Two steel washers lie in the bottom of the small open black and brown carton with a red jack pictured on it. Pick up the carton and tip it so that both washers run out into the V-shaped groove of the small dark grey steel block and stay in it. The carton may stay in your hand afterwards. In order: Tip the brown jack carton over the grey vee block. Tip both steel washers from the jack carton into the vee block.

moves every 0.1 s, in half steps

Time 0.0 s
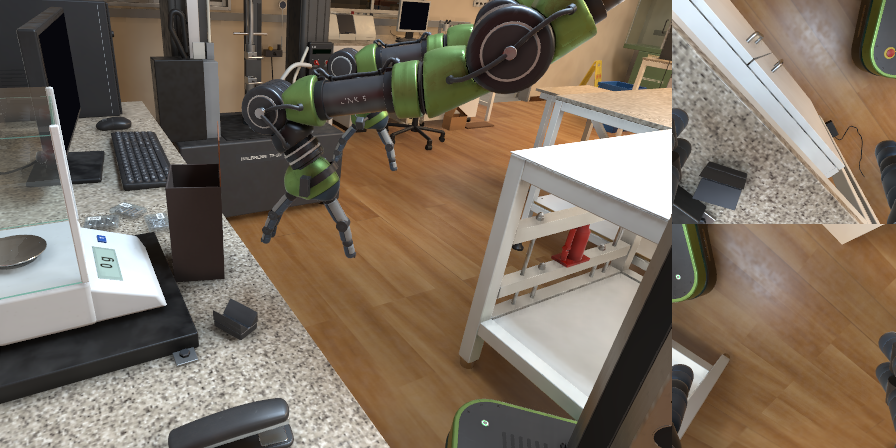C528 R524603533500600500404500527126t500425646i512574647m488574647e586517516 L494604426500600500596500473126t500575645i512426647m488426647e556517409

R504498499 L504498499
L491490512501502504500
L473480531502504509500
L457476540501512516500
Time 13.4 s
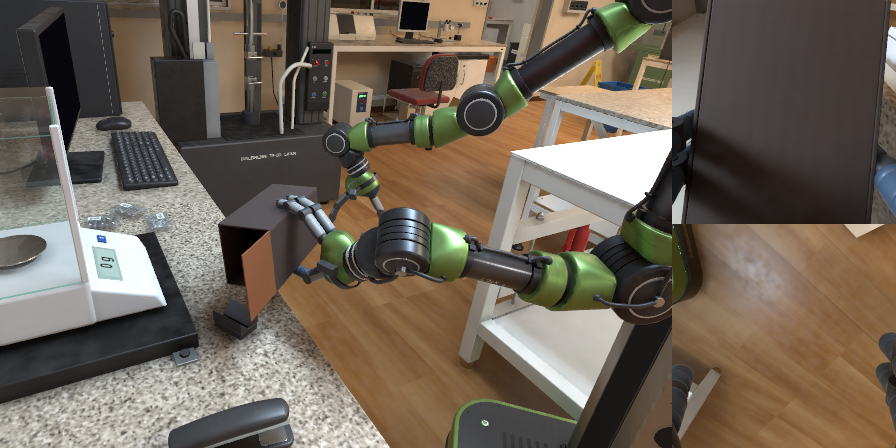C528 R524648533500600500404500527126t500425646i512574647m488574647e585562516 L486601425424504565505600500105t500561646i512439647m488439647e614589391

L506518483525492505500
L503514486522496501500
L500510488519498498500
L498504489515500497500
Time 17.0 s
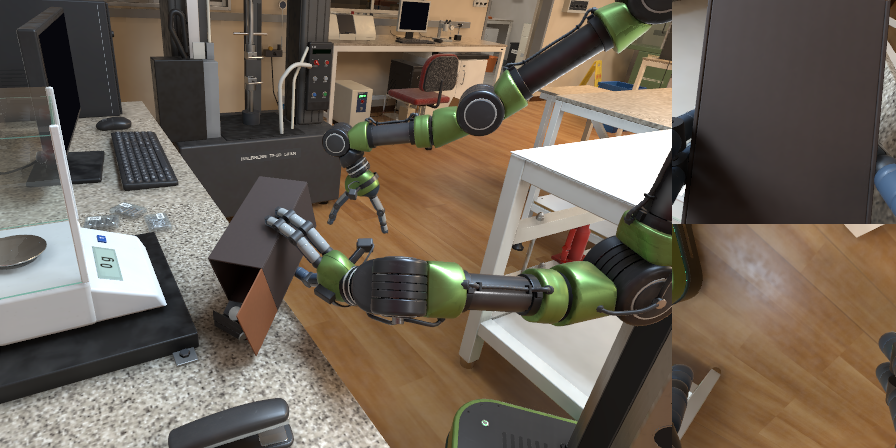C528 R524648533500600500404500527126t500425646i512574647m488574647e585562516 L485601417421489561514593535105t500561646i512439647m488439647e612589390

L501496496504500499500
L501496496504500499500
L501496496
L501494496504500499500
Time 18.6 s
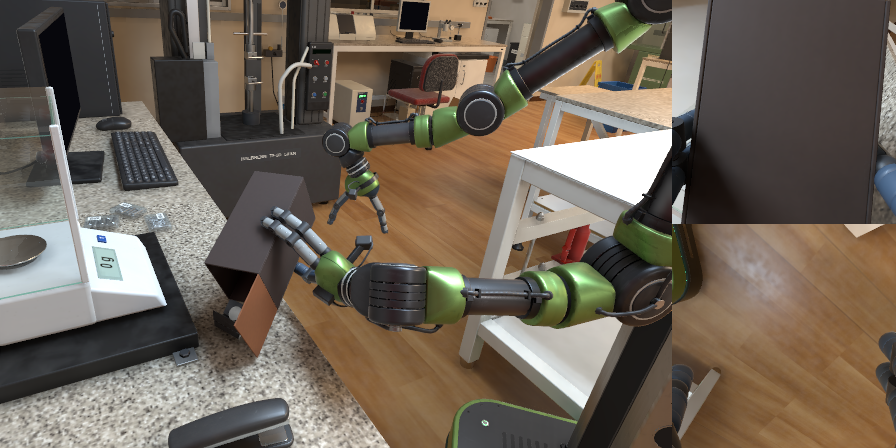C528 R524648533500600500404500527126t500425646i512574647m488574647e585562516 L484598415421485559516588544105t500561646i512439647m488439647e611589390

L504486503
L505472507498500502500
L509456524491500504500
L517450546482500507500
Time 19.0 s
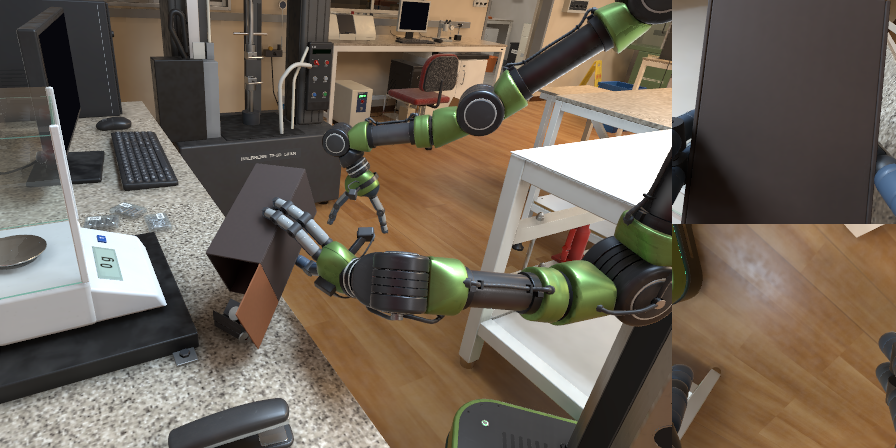C528 R524648533500600500404500527126t500425646i512574647m488574647e585562516 L485594417421486560515590541105t500561646i512439647m488439647e611589390

L524456572474500509500
L531468588469500510500
L531486586469500510500
L526496573476500509500
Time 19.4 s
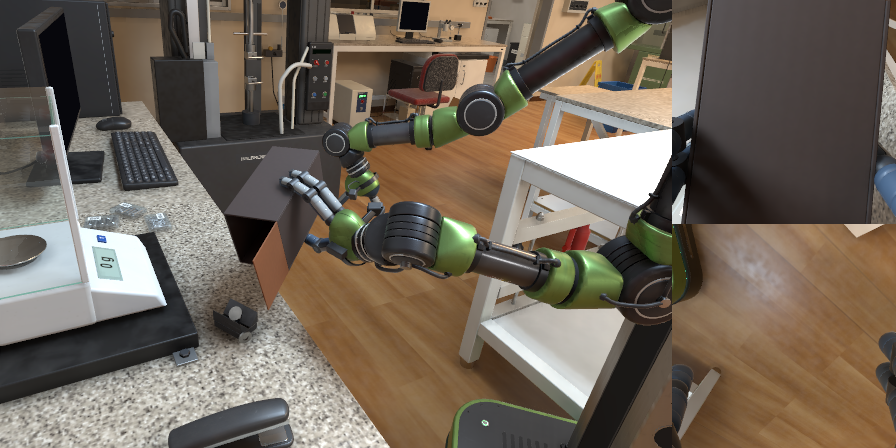C528 R524648533500600500404500527126t500425646i512574647m488574647e585562516 L489590431421492561511596526105t500561646i512439647m488439647e616589391

L517502546484500507500
hold
hold
hold
hold
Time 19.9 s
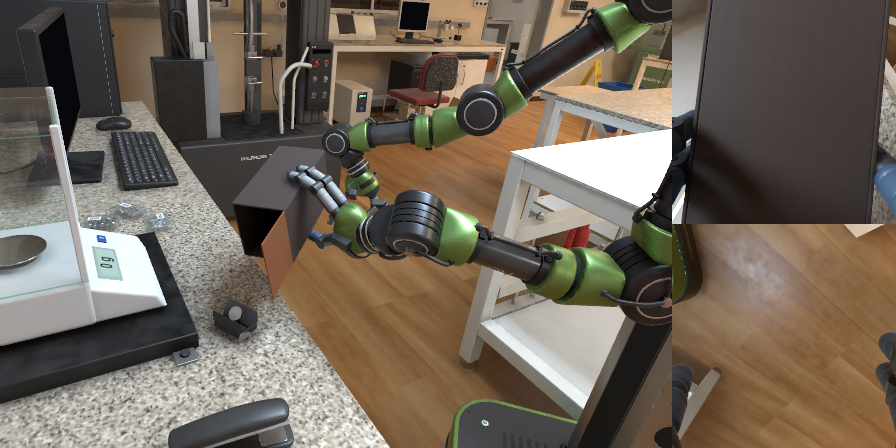C528 R524648533500600500404500527126t500425646i512574647m488574647e585562516 L490590435422494562509597521105t500561646i512439647m488439647e618589391

L496498499489500502500
L490500500481498502500
L481500502469496504500
L474502505460494504500
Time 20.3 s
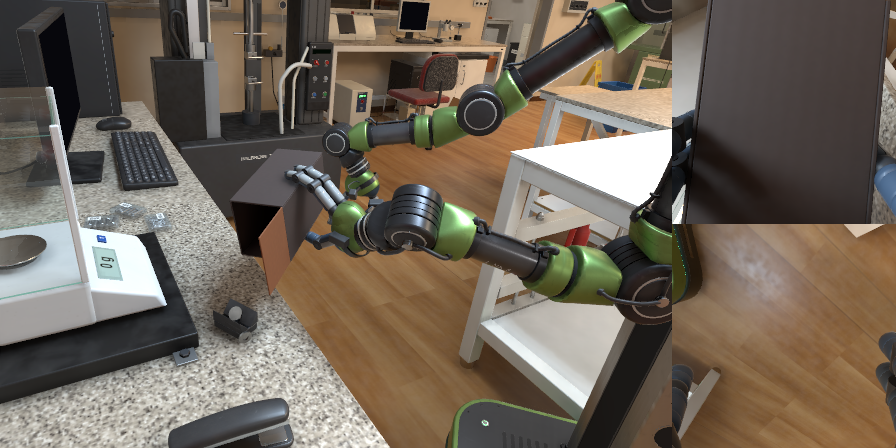C528 R524648533500600500404500527126t500425646i512574647m488574647e585562516 L489591435421498561508599513105t500561646i512439647m488439647e616589392

L471500504454494505500
L469502502452492504500
L469500502454492505500
L471502500454492507500
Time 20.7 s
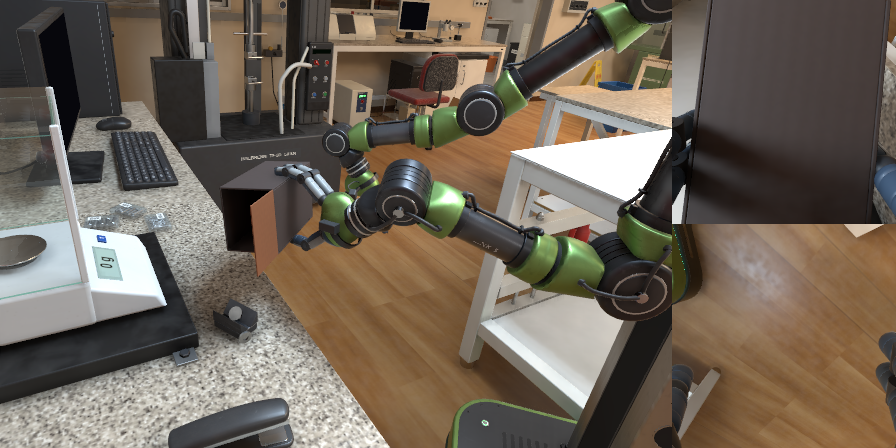C528 R524648533500600500404500527126t500425646i512574647m488574647e585562516 L483592436419512557505599487105t500561646i512439647m488439647e611589393

L471500500454492507500
L474500499454490507500
L471498500454490507500
L473500501454490507500
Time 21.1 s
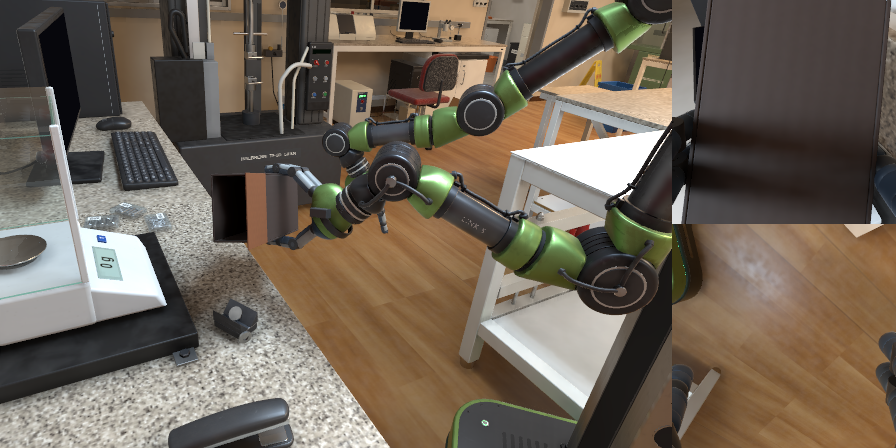C528 R524648533500600500404500527126t500425646i512574647m488574647e585562516 L478592435416523549503592461105t500561646i512439647m488439647e605588395

L473498503454490507500
L474498505454490507500
L474496507454490507500
L476498507454490505500
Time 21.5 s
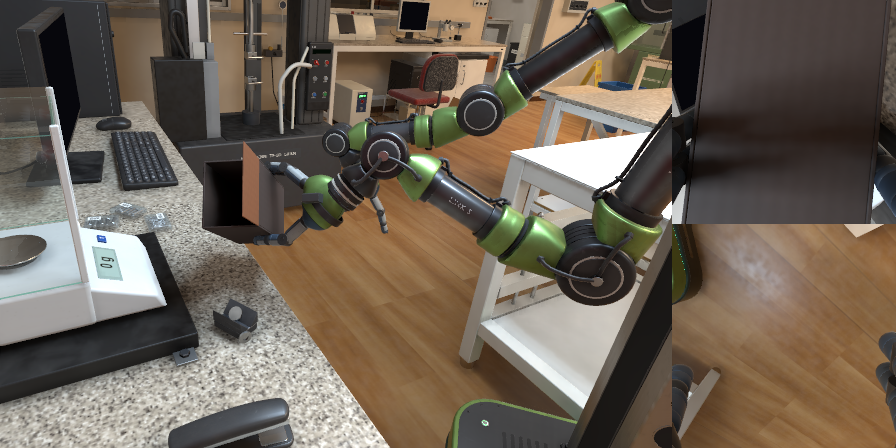C528 R524648533500600500404500527126t500425646i512574647m488574647e585562516 L473592436412531537502579438105t500561646i512439647m488439647e600587398

L476498507453488502500
L476498507453488502500
L478498508454488503500
L478500508454488505500
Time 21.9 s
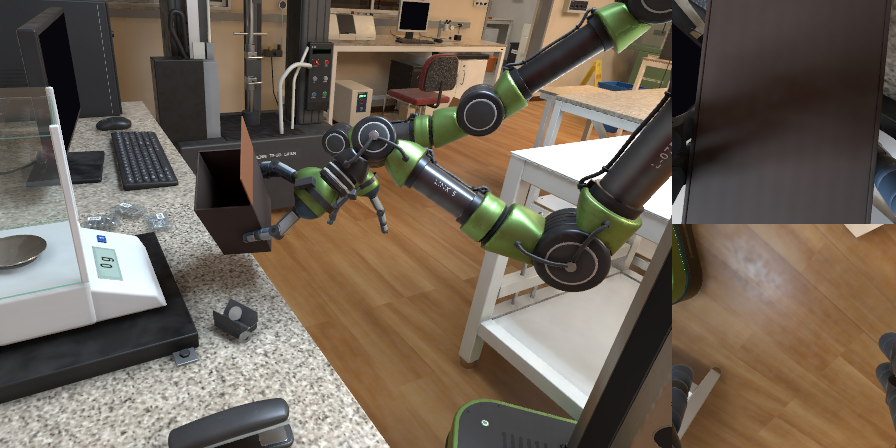C528 R524648533500600500404500527126t500425646i512574647m488574647e585562516 L469593436410538522505560420105t500561646i512439647m488439647e594585403

L482502508454488505500
L482506508454488507500
L484512509454490507500t500494501i500508502m500508502
L485520511454490507500
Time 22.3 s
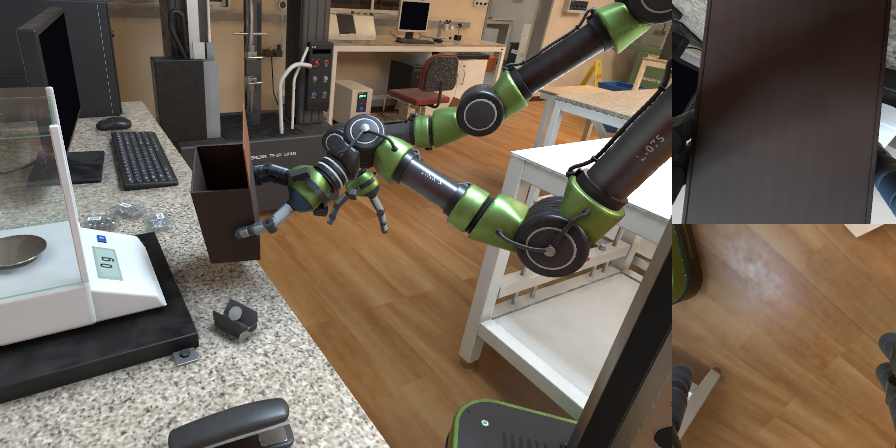C528 R524648533500600500404500527126t500425646i512574647m488574647e585562516 L465594437408539506510537408105t500561646i512439647m488439647e589583409

L487532516454492507500
L487544522454494505500
L490552529461496502500
L493556531465496499500
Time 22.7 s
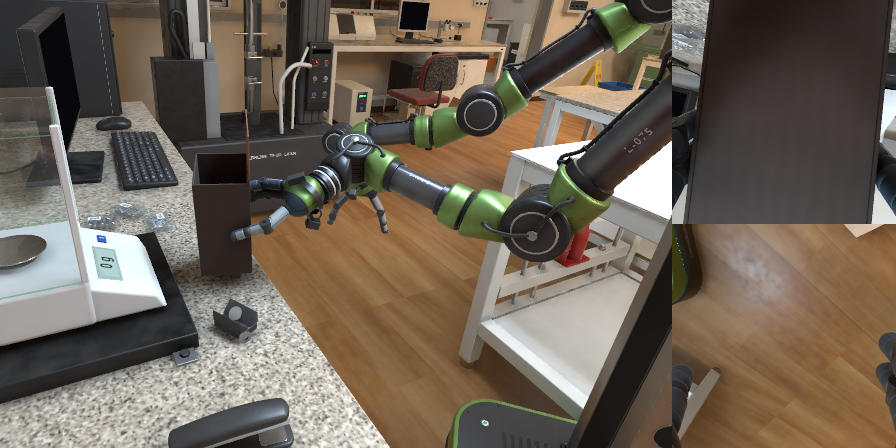C528 R524648533500600500404500527126t500425646i512574647m488574647e585562516 L463601440407536493513512402105t500562646i512440648m488440647e585580414

L499546526476496497500
L502532519484498497500t500492501i500506501m500506501
L504516511
hold
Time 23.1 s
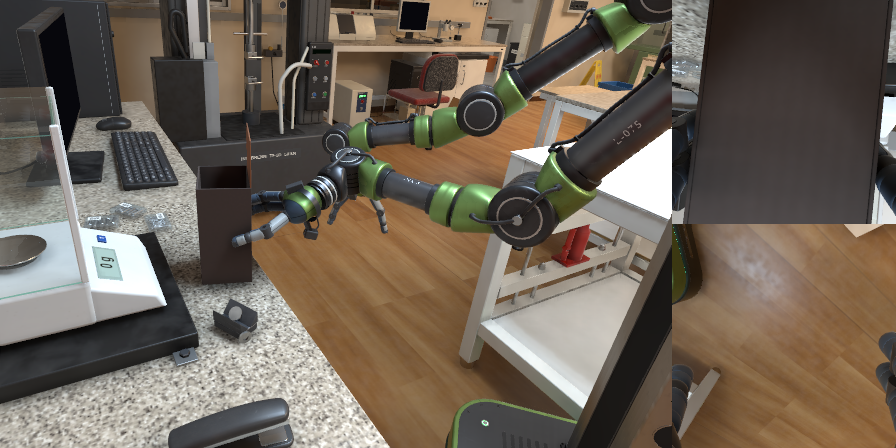C528 R524648533500600500404500527126t500425646i512574647m488574647e585562516 L462607444408536487514501401105t500562646i512440648m488440647e582577419

hold
hold
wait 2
L501498496
hold
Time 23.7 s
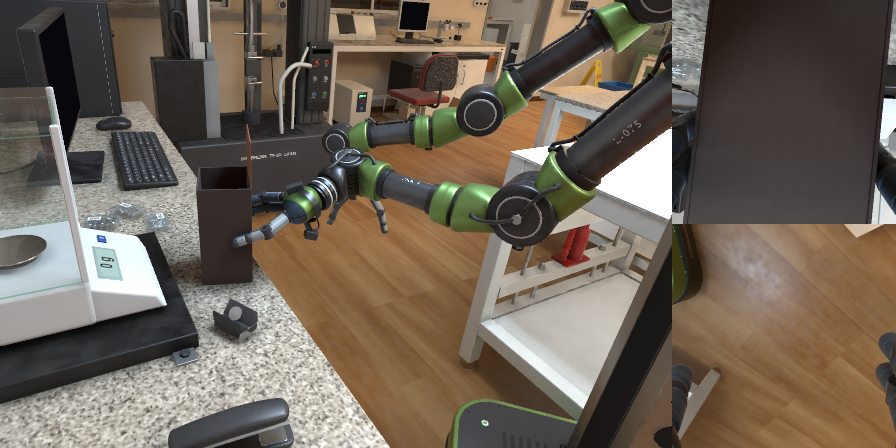C528 R524648533500600500404500527126t500425646i512574647m488574647e585562516 L462607444408536487514501401105t500562645i512440648m488440647e582577419

L501498496500498500500
hold
hold
hold
Lt500494501i500505501m500504501
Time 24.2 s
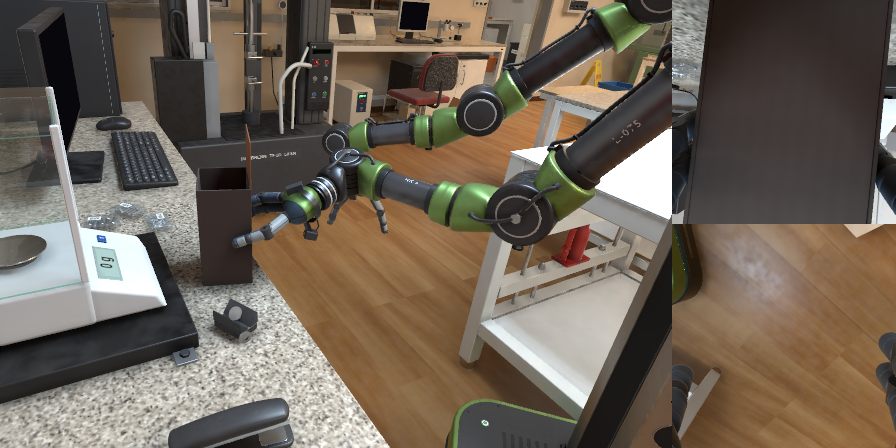C528 R524648533500600500404500527126t500425646i512574647m488574647e585562516 L462608444408537486515501401105t500562645i512440648m488440647e581577419

Lt500498500i500502500m500501500
Lt500501500i500499500m500499500
Lt500502500i500498500m500498500
Lt500503500i500497500m500497500
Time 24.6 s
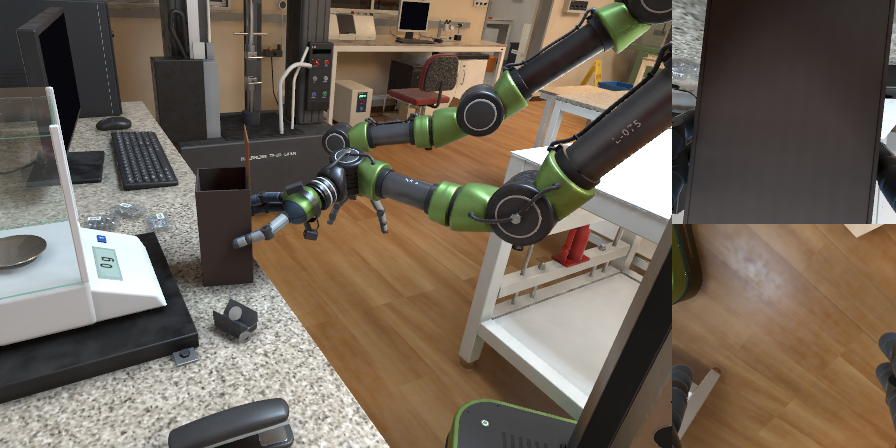C528 R524648533500600500404500527126t500425646i512574647m488574647e585562516 L462607444408537486515501401110t500564645i512437647m488437647e581577419

Lt500504500i500496500m500496500
Lt500510501i500491500m500491500
Li500491500m500491500
Lt500506500
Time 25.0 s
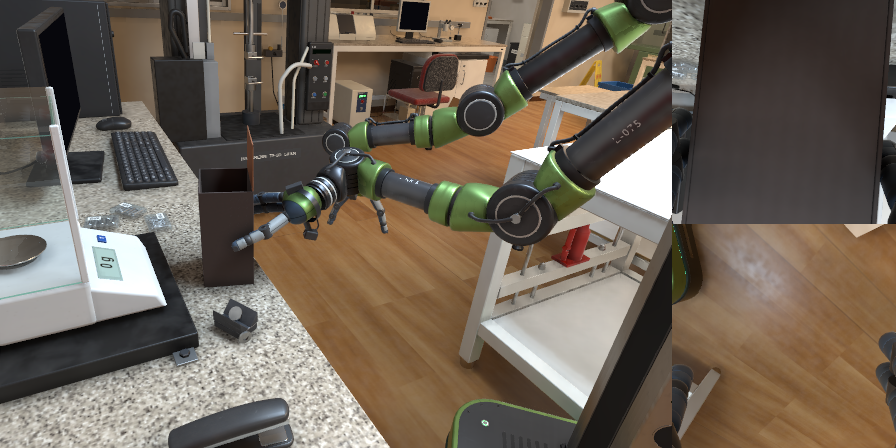C528 R524648533500600500404500527126t500425646i512574647m488574647e585562516 L462607444408537486515501401126t500574646i512427647m488427647e581577419

hold
R499496494 L506498499i500499500
R483496476501494504500 L526490501
R462494455500490508500 L552478505500502498500
R447490440494496517500 L578464500498506491500
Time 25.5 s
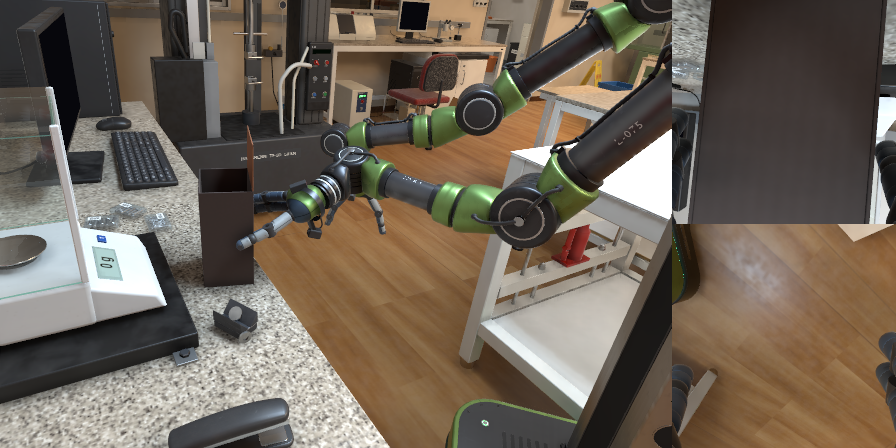C528 R521648530498600500403498525126t500425646i512574647m488574647e584561514 L465606445408537487515501401126t500575646i512426647m488426647e584578418

R442486435484506525500 L587454494495512485500
R442482435477516532500 L566454479491518476500
R444480435472518535500 L537460469488522469500
R446476434472520535500 L511466459487524465500
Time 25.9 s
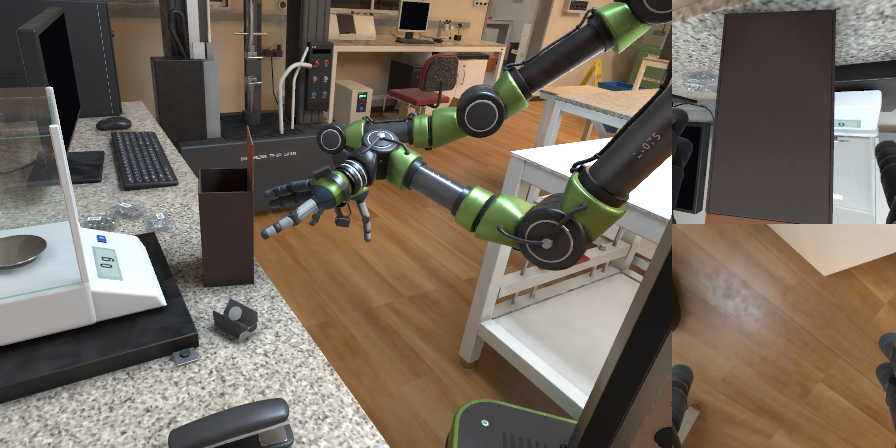C528 R511646519483598491406486531126t500425646i512574647m488574647e585562512 L477600443412547493506495400126t500575646i512426647m488426647e593583412

R448472434470520535500 L499470457485526462500
R453466433470520535500 L493470454485526462500
R457460432470518535500 L494470452485528462500
R461454431469518532500 L492470451487528465500
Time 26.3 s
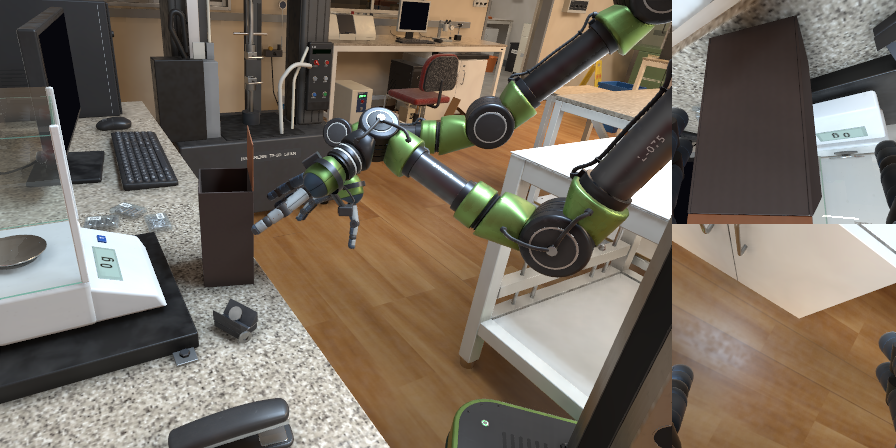C528 R502641508463590479414475544126t500425646i512574647m488574647e591568510 L476595436424565501489488401126t500575646i512426647m488426647e592583409

R465450431469518532500 L490470451487530465500
R468444430469518532500 L488470450487530465500
R472440429469518532500 L486470448487532465500
R476436430467518532500 L487472446487532465500
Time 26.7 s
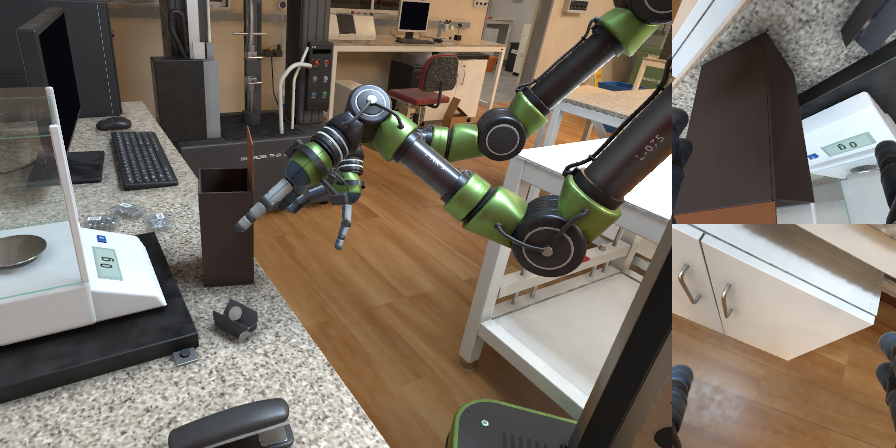C528 R496632496445578469424469557126t500425646i512574647m488574647e598573508 L474591428440579507470485406126t500575646i512426647m488426647e586582407

R478434428467520532500 L485474444487534467500
R482430429467520532500 L486474442487534467500
R484428429467520532500 L486474438488534469500
R486426430467520532500 L489474434488534469500
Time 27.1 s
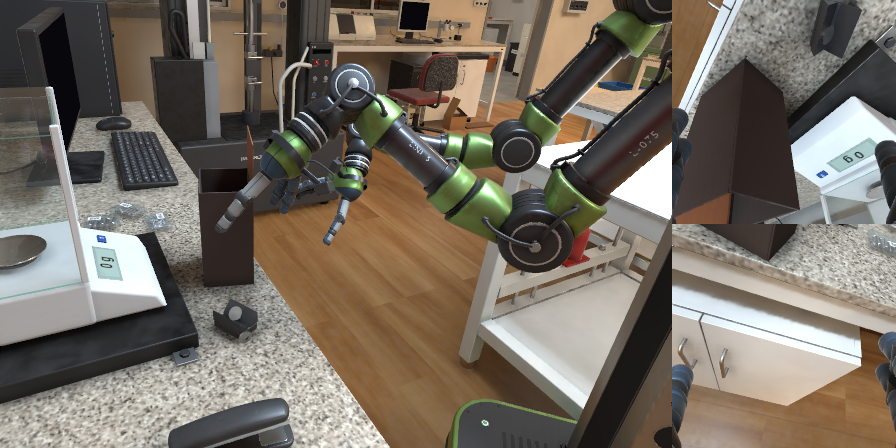C528 R492621485429560464437469571126t500425646i512574647m488574647e606578504 L472588419458590511449487415126t500575646i512426647m488426647e578579404

R486426430465520531500 L490474429488536469500
R488424430465520530500 L493476425488536469500
R490422430465520530500 L498476422488538471500
R492418431467520530500 L502476421488538471500
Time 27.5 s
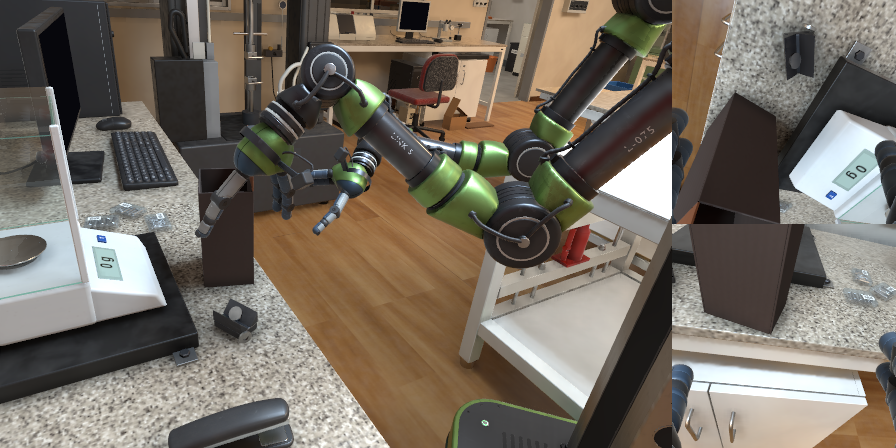C528 R489608473416540463451474583126t500425646i512574647m488574647e613582501 L471584407477597511431492428126t500575646i512426647m488426647e570575400

R492418431465520530500 L504476421489538473500
R494416431466522528500 L508478432490532478500
R496414430466522528500 L507482446492526482500
R499410428466522528500 L507488469
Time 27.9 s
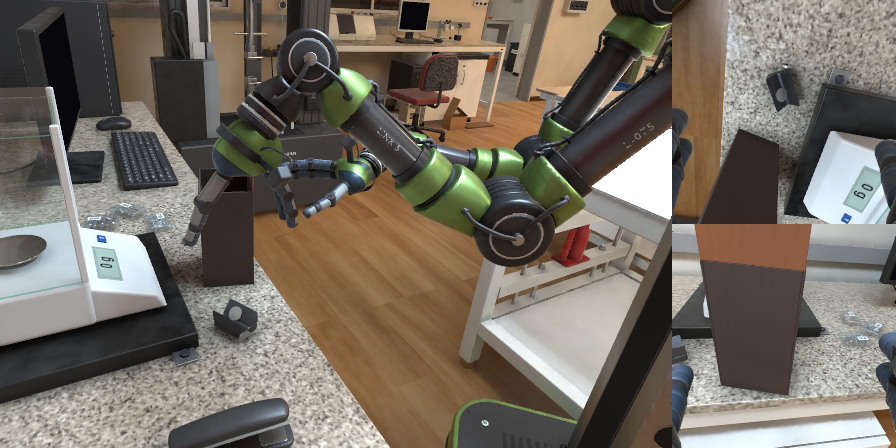C528 R487594461407520468465485592126t500425646i512574647m488574647e619584497 L472581395493599509418499443126t500575646i512426647m488426647e564571395

R500410431466520526500
R500422441469518522500
R502436453476514517500
R502460472485510511500 L502498500
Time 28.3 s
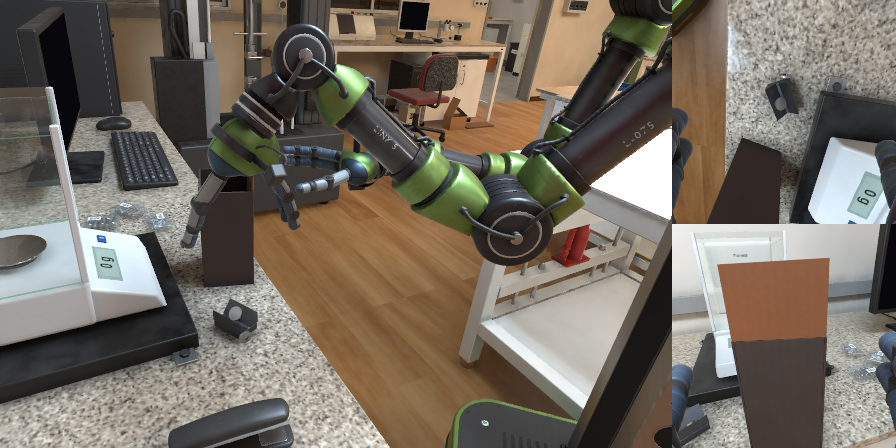C528 R486581451403503477477498597126t500425646i512574647m488574647e622585494 L472580393495600508416500445126t500575646i512426647m488426647e563570394

hold
hold
hold
hold
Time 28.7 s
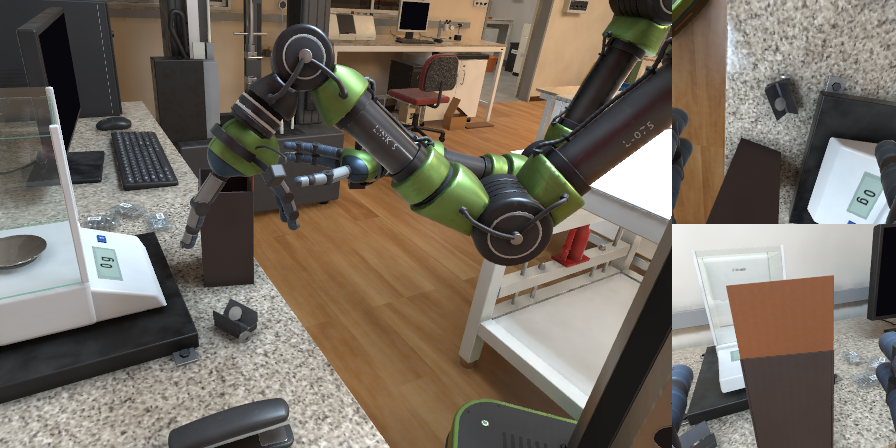C528 R486578449402500479479500598126t500425646i512574647m488574647e622585493 L472580393495600508416500445126t500575646i512426647m488426647e563570394

hold
hold
R504498501 L504498503
R504496501 L505496503
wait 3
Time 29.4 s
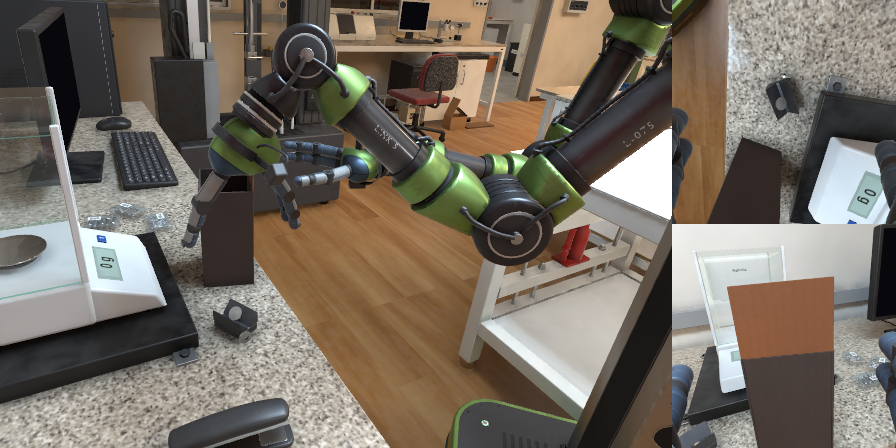C528 R486578449402500479479500598126t500425646i512574647m488574647e622585493 L472580393495600508416500445126t500575646i512426647m488426647e563570395

hold
R504502501 L502502500
R504512501e498512500 L502512500e498512500
R504528501e498528500 L502528500e498528500
R502546502e498544500 L504546503e500544500
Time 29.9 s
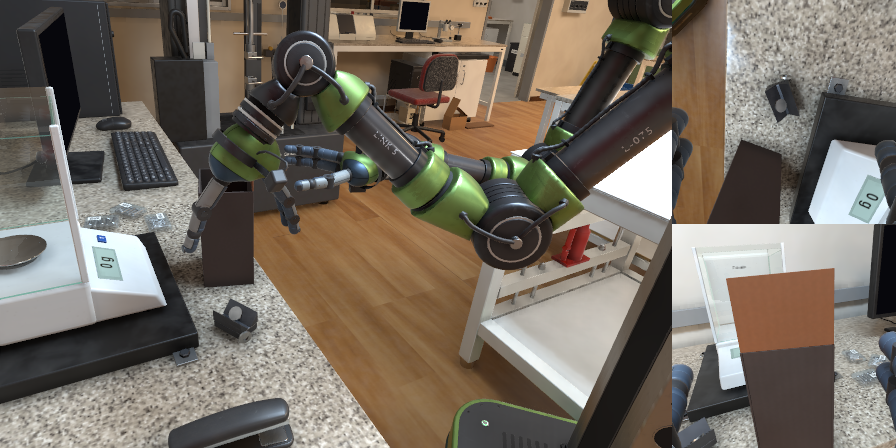C528 R487581449402500479479500598126t500425646i512574647m488574647e623587493 L472583393495600508416500445126t500575646i512426647m488426647e563572394

R502560502e498552500 L502560502e502554500
R502562502e498554500 L502562502e502556500
R502558500e498554500 L502558500e500556500
R502556500e498554500 L504556501e500554500
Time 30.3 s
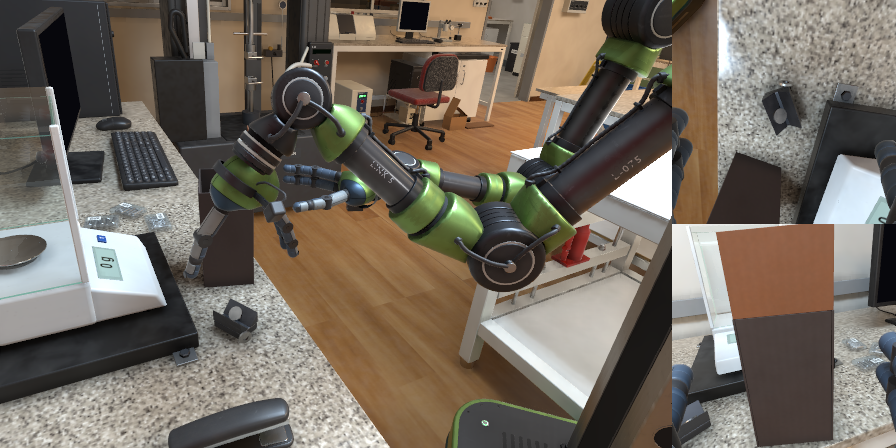C528 R486591449402500479479500598126t500425646i512574647m488574647e623596493 L472593393495600508416500445126t500575646i512426647m488426647e564581395

R504554501e498554500 L504554501e498554500
R504554501e498554500 L504554501e498554500
R502552500e498554500 L502552500e498552500
R502550502e496554499 L502550500e496552501
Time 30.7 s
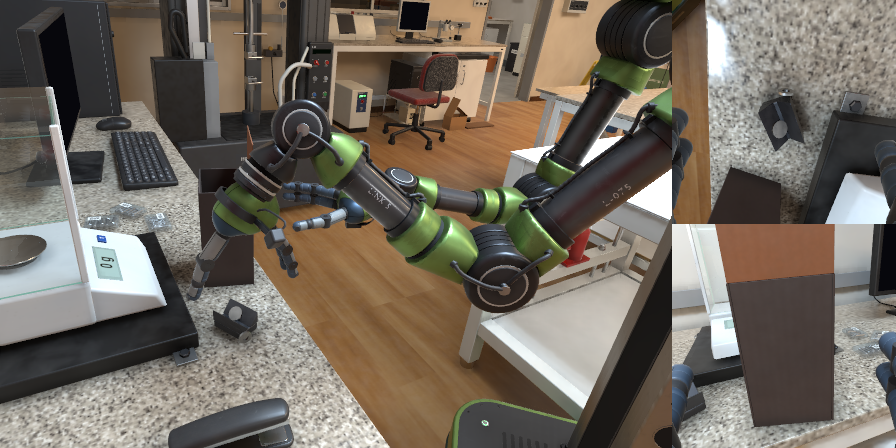C528 R486600449402500479479500598126t500425646i512574647m488574647e623605493 L473603393495600508416500445126t500575646i512426647m488426647e564590394

R502550502e496554499 L502550500e496552501
R502546502e496554499 L502544500e494550501
R502534500e496548499 L502532502e492542500
hold
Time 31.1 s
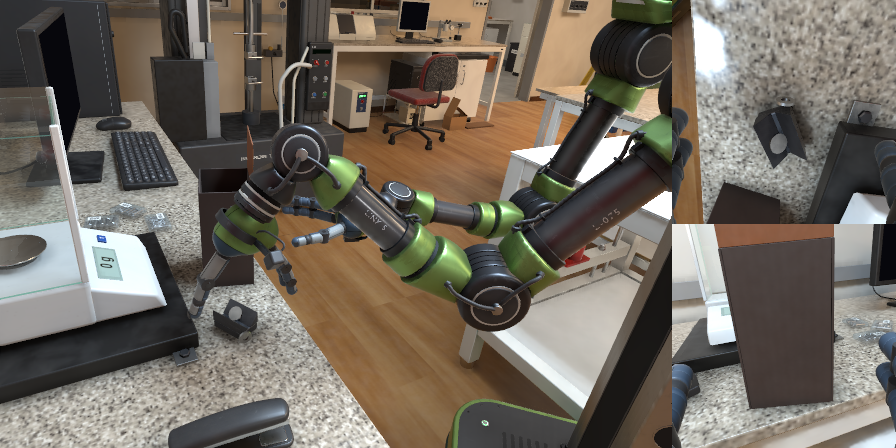C528 R486607450402500479479500598126t500425646i512574647m488574647e622613493 L472610393495600508416500445126t500575646i512426647m488426647e563599394

hold
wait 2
L504500501
hold
hold
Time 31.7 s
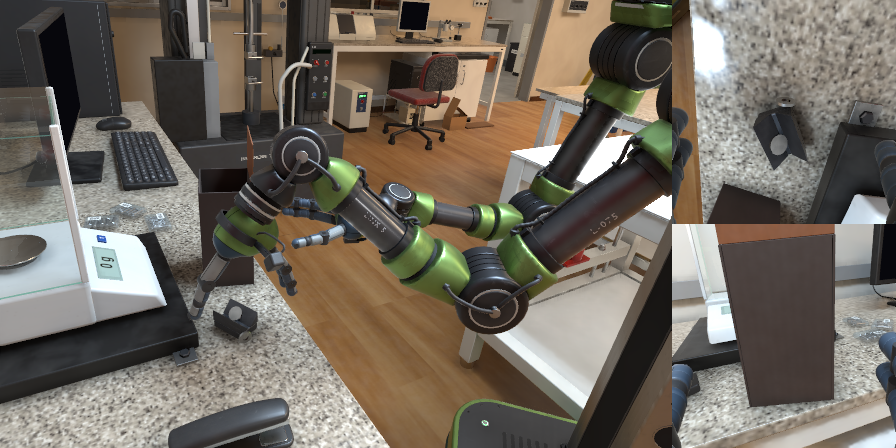C528 R486608449402500479479500598126t500425646i512574647m488574647e622615493 L472610393495600508416500445126t500575646i512426647m488426647e563600395

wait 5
L502498500
hold
hold
R482500498500498500500 L502498500498508500500t500498500i500502500m500501500
R460500496 L502500498496516499500t500490500i500510500m500510500
R438500491500496500500 L502500498494522499500t500488500i500512499m500511499
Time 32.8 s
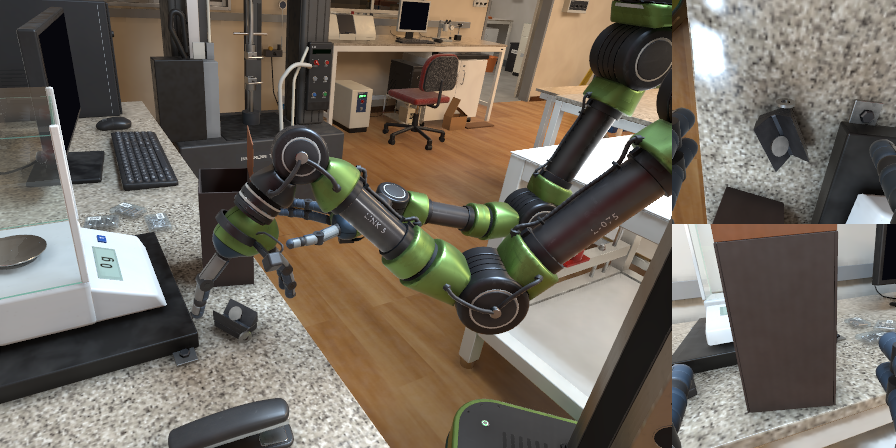C528 R482608449402500478478500598126t500425646i512574647m488574647e620614493 L473610393496600507414500450119t500569646i512433648m488433648e563600394

R431500488500496500500 L501502496495522497500t500489500i500510499m500509499
R430500485 L502500498495522497500t500489499i500510499m500509499
R433498486 L503500496495522497500t500489500i500511500m500511500
R437498487 L504500499494524499500t500489500i500512500m500511500
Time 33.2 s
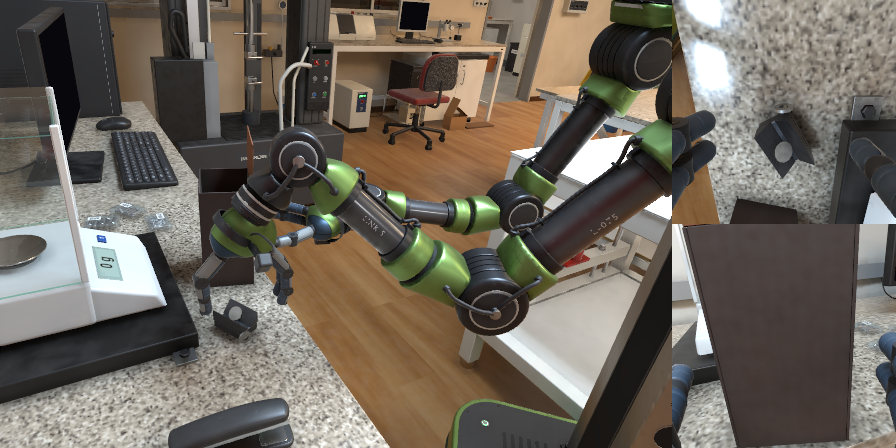C528 R471608447403500476476500597126t500425646i512574647m488574647e608609491 L472611392498600504408500461092t500554646i512446647m488446647e563600394

R443498488 L502500498494524499500t500488500i500512500m500512500
R450498487 L502500498494524499500t500489500i500512500m500511500
R459498489 L502500498494522499500t500489500i500512500m500512500
R475498495 L502498498496516499500t500488500i500512500m500512500
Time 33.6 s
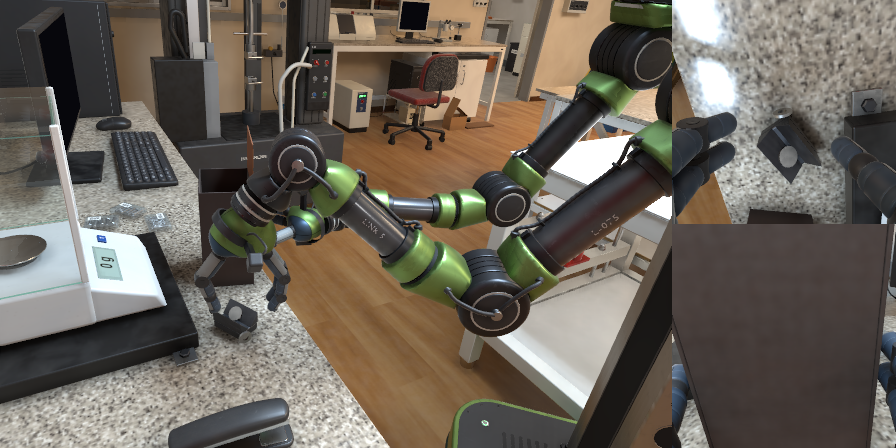C528 R462608444403500476476500597126t500425646i512574647m488574647e598604489 L472611392500600501404500474064t500541646i512461647m488460647e563601393

Lt500488500i500512500m500512500
Lt500488500i500512500m500512500
Lt500489500i500511500m500512500
Lt500496499i500503499m500503499
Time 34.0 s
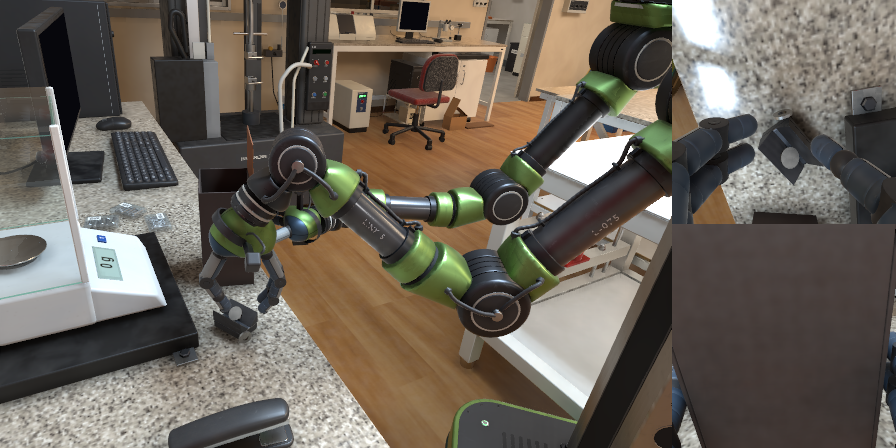C528 R461608444403500476476500597126t500425646i512574647m488574647e597603489 L473611392500600500403500476036t500527646i512474647m488473647e563601393

Lt500493498i500505499m500505499
Rt500504500i500496500m500496500 Lt500498500i500501500m500501500
Rt500505500i500495500m500495500 Lt500496500i500503500m500504500
Rt500505500 Lt500500501
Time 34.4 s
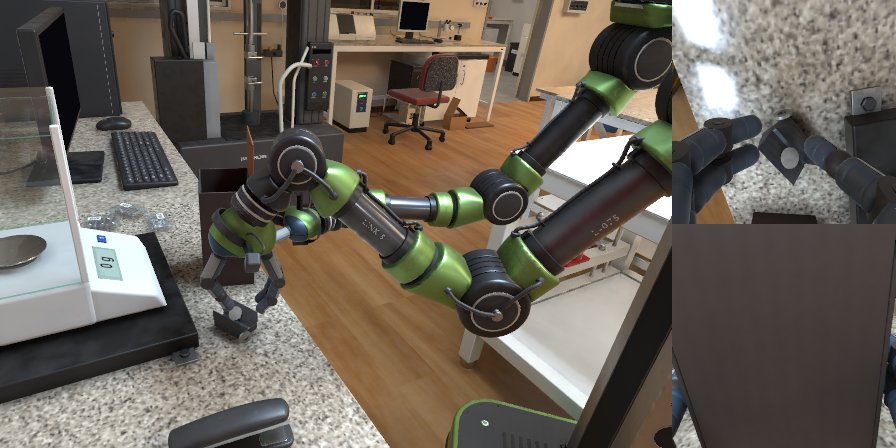C528 R461608444403500477477500597123t500429646i512569647m488569647e597603489 L473611392500600500403500476029t500523645i512476646m488476646e563601393

Rt500504500i500496500m500496500 Lt500498500m500502500
Rt500505500i500496500m500496500 Lt500501500
Ri500496500m500496500
Rt500504500i500496500m500496500
Rt500504500i500496500m500496500
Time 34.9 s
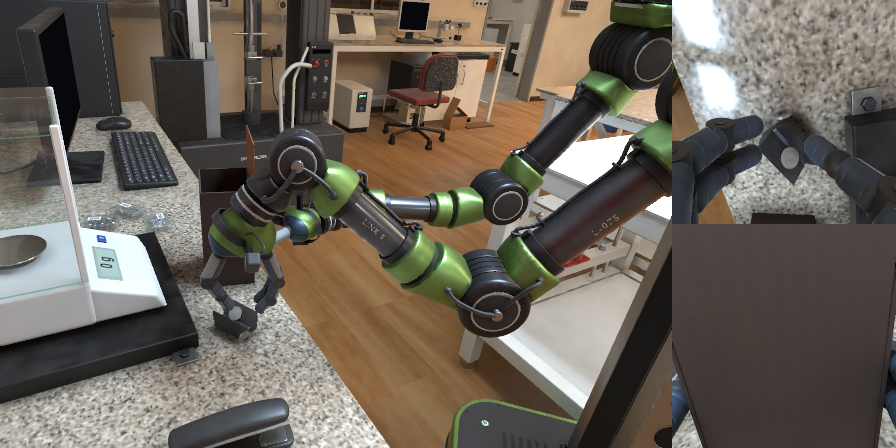C528 R461608444403500477477500597111t500435646i512564647m488564647e597603489 L473611392500600500403500476029t500523645i512477646m488477646e563601393

Rt500500499i500496500m500496500
Rt500501500i500499500m500501500
Rt500505502i500498501m500498501
Rt500510502i500496501m500495501
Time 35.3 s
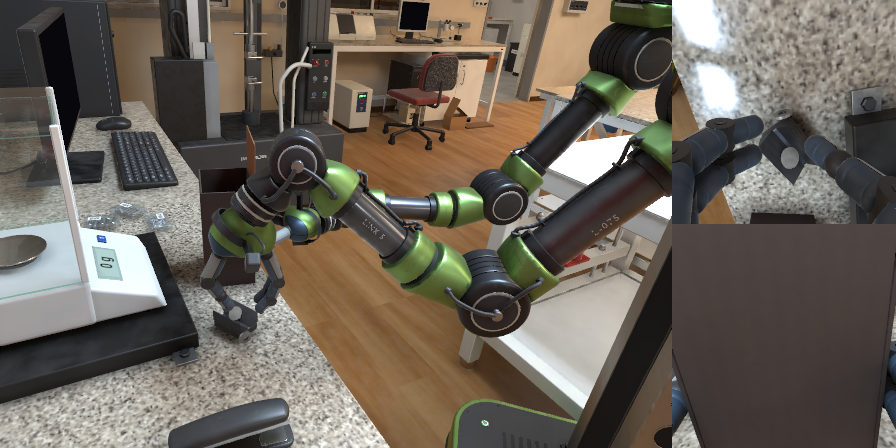C528 R461608444403500477477500597109t500436646i512562647m488563647e597603489 L473611392500600500403500476029t500523645i512477646m488477646e563601393

Ri500494501m500493501
Rt500508501i500492501m500492501
R504494503i500492501
R505478505505500503500
